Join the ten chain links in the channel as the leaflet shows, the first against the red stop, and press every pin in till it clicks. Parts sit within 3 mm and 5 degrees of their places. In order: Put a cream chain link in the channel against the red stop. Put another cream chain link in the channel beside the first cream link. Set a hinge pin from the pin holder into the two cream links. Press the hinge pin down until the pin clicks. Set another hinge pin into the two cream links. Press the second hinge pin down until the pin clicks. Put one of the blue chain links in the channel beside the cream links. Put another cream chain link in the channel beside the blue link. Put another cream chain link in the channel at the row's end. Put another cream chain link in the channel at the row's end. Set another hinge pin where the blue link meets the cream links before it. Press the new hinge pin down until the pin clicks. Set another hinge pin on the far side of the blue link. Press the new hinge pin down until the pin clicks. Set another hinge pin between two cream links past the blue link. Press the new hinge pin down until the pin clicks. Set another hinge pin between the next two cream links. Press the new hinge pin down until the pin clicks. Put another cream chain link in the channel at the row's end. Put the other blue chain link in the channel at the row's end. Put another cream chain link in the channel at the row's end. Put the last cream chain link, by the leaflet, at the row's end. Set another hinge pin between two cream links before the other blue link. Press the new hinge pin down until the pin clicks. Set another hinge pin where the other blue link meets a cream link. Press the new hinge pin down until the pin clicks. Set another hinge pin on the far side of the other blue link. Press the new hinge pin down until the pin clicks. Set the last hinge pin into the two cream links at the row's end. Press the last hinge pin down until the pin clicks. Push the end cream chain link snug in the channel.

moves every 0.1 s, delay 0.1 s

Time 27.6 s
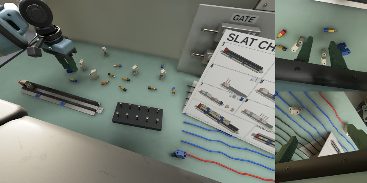C554 R655573240500600500426500432110e637551173 L434590341500600500411500546036e376549292 E517554

L534503509500535500500
L524503506500524500500
L511501502500511499500
hold
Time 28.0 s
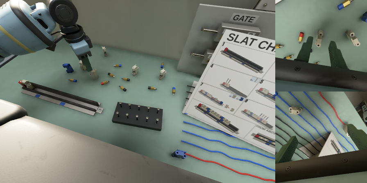C554 R655573240499600500426500432110e637551173 L449591345499600500445500583036e387553302 E517554

L499500500
hold
L500509500501498500500e499500499
L501525500501497501500e499505498
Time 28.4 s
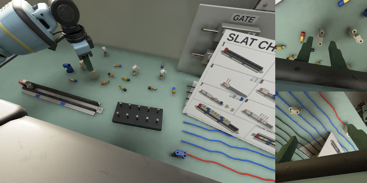C554 R655573240499600500426500432110e637551173 L449591345500600500447500585036e388553302 E517554

L501529500500497501500
L501517500500498500500
L501505500
L500501500
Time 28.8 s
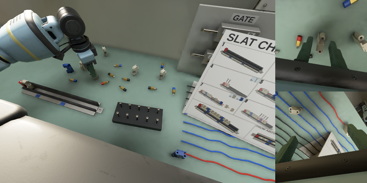C554 R655573241499600500426500432110e637551173 L450600345499600500444500583036e387555301 E517554

hold
hold
L500500500500500500464
hold
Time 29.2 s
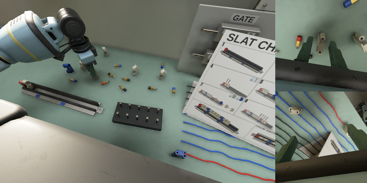C554 R655573241499600500426500432110e637551173 L450601345500600500444499583035e387555301 E517554

hold
hold
hold
hold
L500489500
